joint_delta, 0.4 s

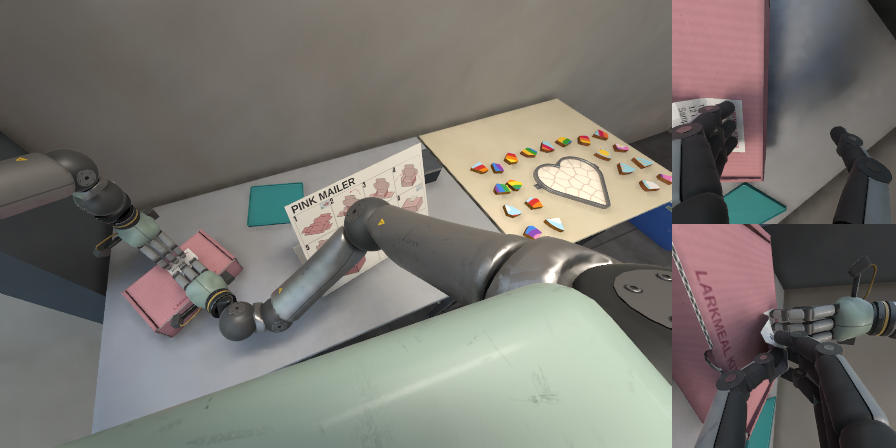R joints 58 -8 -130 81 51 -57 65, 483 262 121, 79 55 -26, 21 15 96, 0, tips 0 -9 145, 23 -1 144, 0 7 147, -23 -2 144. L joints 93 42 -121 79 -61 3 -16, 595 350 99, 7 5 -100, 81 58 8, 111, tips 0 65 145, 23 -63 146, 0 -63 146, -23 -64 146. Torso joints 800. Base. Head -17 56. Camera 118 -20 735, 53 -16 -83, -30 -96 0

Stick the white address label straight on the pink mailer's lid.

R502528553547424481505513t500489500i500514501m500508499r500514502 L487502494519522454519498t500500500i500500501m500502501r500504502 T498 B500500500 E501500
